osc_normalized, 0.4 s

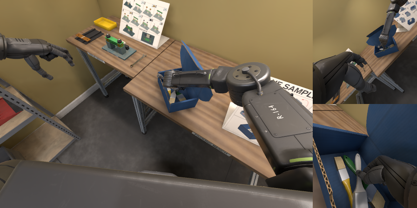R 613 -62 32, 6 5 -100, 75 -66 1, 0, tips 32 41 100, 16 50 106, 4 37 99, -8 36 47, -18 35 43. L 393 335 354, 13 -12 -98, -76 63 -18, 60, tips 12 -3 105, 20 -75 106, 5 -76 106, -8 -34 55, -18 -33 50. Base. Head 6 57. Camera 123 9 627, 53 5 -84, 10 -99 0

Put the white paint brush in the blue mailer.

[0.000, 0.000, 0.000, 0.000, 0.000, 0.000, 0.65, -0.065, -0.082, 0.020, 0.012, 0.036, -0.003, 0.007, 0.085, 0.029, 0.001, -0.005, 0.018, -0.002, -0.006, 0.019, 0.000, 0.000, 0.000, 0.000, 0.000, 0.000, -0.49, 0.000, 0.000, 0.000, 0.000, 0.000, 0.000, 0.000, 0.000, 0.000, 0.000, 0.000, 0.000, 0.000, 0.000, 0.000, 0.000, 0.000, 0.000, 0.000, 0.000]
